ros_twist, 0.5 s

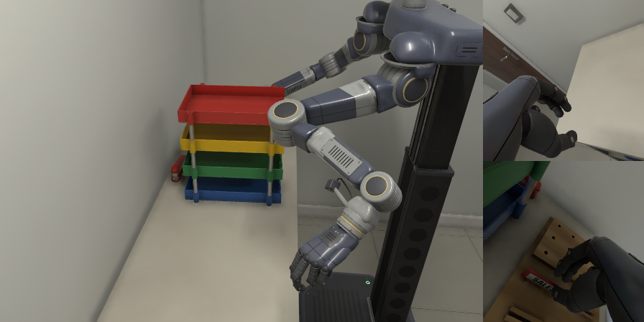R 559 -315 56, 5 0 -100, 100 -2 5, 12, tips 15 34 124, 24 60 125, 6 60 125, -10 40 66, -22 39 60. L 304 598 221, 14 10 -98, -81 -56 -17, 28, tips 15 -26 124, 23 -69 125, 6 -68 125, -10 -40 66, -22 -39 59. Base. Camera 383 1202 868, 9 -85 -52, -99 -10 0

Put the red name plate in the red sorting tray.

right_twist: {linear: {x: 0.000, y: 0.000, z: -0.030}, angular: {x: 0.00, y: 0.00, z: 0.00}}
right_gripper: {position: 0.000}
right_thumb: {thumb_x: 0.000, thumb_y: 0.013, thumb_z: 0.000}
right_index: {index_x: 0.000, index_y: -0.014, index_z: 0.000}
right_middle: {middle_x: 0.000, middle_y: -0.016, middle_z: 0.000}
right_ring: {ring_x: 0.000, ring_y: 0.000, ring_z: 0.000}
right_little: {little_x: 0.000, little_y: 0.000, little_z: 0.000}
left_twist: {linear: {x: 0.000, y: 0.000, z: 0.000}, angular: {x: 0.00, y: 0.00, z: 0.00}}
left_gripper: {position: 0.028}
left_thumb: {thumb_x: 0.000, thumb_y: 0.000, thumb_z: 0.000}
left_index: {index_x: 0.000, index_y: 0.000, index_z: 0.000}
left_middle: {middle_x: 0.000, middle_y: 0.000, middle_z: 0.000}
left_ring: {ring_x: 0.000, ring_y: 0.000, ring_z: 0.000}
left_little: {little_x: 0.000, little_y: 0.000, little_z: 0.000}
cmd_vel: {linear: {x: 0.000, y: 0.000}, angular: {z: 0.000}}
